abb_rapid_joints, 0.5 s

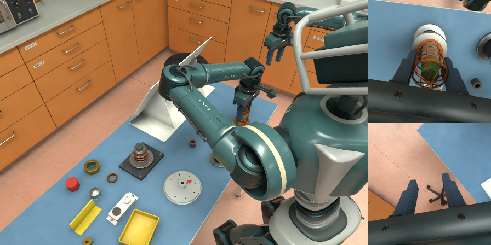R joints 112 47 -107 91 -76 89 -139, 500 -261 202, 1 0 -100, 0 100 0, 41. L joints 100 12 -101 106 -83 79 -67, 365 -19 115, 0 0 -100, -36 93 0, 44. Torso joints 406. Base. Camera -211 545 868, 61 -32 -72, -47 -88 0
T_ROB_R: MoveAbsJ [111.7,47.2,-106.9,90.8,-75.8,89.1,-138.6], vmax, fine, tool0;
T_ROB_R: g_MoveTo 40.8;
T_ROB_L: MoveAbsJ [99.8,12.4,-101.3,105.8,-83.3,78.6,-67.1], vmax, fine, tool0;
T_ROB_L: g_MoveTo 44.3;
Set_torso [406.1];
Set_base [0.0,0.0,0.0];

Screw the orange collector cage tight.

T_ROB_R: MoveAbsJ [111.8,47.2,-106.9,90.9,-75.8,89.2,-138.6], vmax, fine, tool0;
T_ROB_L: MoveAbsJ [97.9,12.7,-99.5,106.1,-85.0,80.5,-126.7], vmax, fine, tool0;
T_ROB_L: g_MoveTo 34.4;
Set_base [0.0,0.2,0.0];
